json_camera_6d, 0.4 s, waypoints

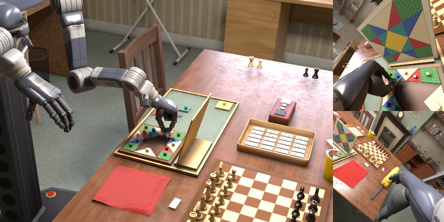R -306 24 1255, -2 86 51, 97 14 -20, 96, tips 15 -12 123, 21 106 124, 4 106 125, -13 107 122, -28 104 102. L 1 61 1769, -1 83 55, -98 10 -16, 1, tips 16 -36 124, 16 -59 126, 7 -45 66, -10 -42 59, -22 -40 54. Base. Camera 1024, 2 -86 -51
{"right": {"position": [-0.306, 0.024, 1.255], "rotation": [0.246, -0.489, 0.837, 0.969, 0.143, -0.202], "gripper": 0.096, "thumb": [0.015, -0.012, 0.123], "index": [0.021, 0.106, 0.124], "middle": [0.004, 0.106, 0.125], "ring": [-0.013, 0.107, 0.122], "little": [-0.028, 0.104, 0.102]}, "left": {"position": [0.001, 0.061, 1.769], "rotation": [0.188, 0.543, -0.819, -0.982, 0.097, -0.161], "gripper": 0.001, "thumb": [0.016, -0.036, 0.124], "index": [0.016, -0.059, 0.126], "middle": [0.007, -0.045, 0.066], "ring": [-0.010, -0.042, 0.059], "little": [-0.022, -0.040, 0.054]}, "base": [0.000, 0.000, 0.000]}

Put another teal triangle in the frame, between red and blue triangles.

{"right": {"position": [-0.307, 0.023, 1.255], "rotation": [0.246, -0.489, 0.837, 0.969, 0.143, -0.202], "gripper": 0.096, "thumb": [0.015, -0.012, 0.123], "index": [0.021, 0.106, 0.124], "middle": [0.004, 0.106, 0.125], "ring": [-0.013, 0.107, 0.122], "little": [-0.028, 0.104, 0.102]}, "left": {"position": [-0.001, 0.081, 1.776], "rotation": [0.261, 0.498, -0.827, -0.965, 0.117, -0.235], "gripper": 0.000, "thumb": [0.016, -0.041, 0.123], "index": [0.016, -0.054, 0.125], "middle": [0.007, -0.043, 0.068], "ring": [-0.010, -0.042, 0.060], "little": [-0.021, -0.040, 0.055]}, "base": [0.000, 0.000, 0.000]}
